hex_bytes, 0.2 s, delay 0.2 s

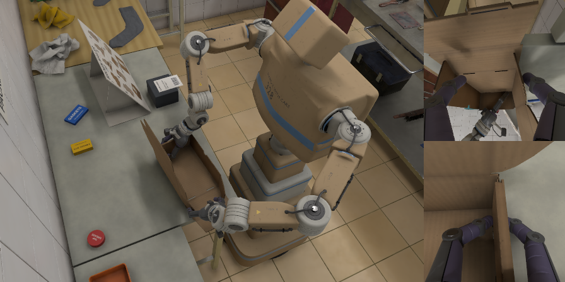R -144 1172 806, -59 77 -26, -43 -3 90, 4, tips 0 -8 144, 0 13 147. L 21 1138 567, -27 77 58, -90 0 -43, 87, tips 0 51 146, 0 -52 147. Base. Camera 1189, 4 80 60, 100 -5 0

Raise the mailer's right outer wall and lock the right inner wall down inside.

800800800800800800FFF8008008008008008007EC80080980281A7FE5BE8007FF7FF800800800800800800
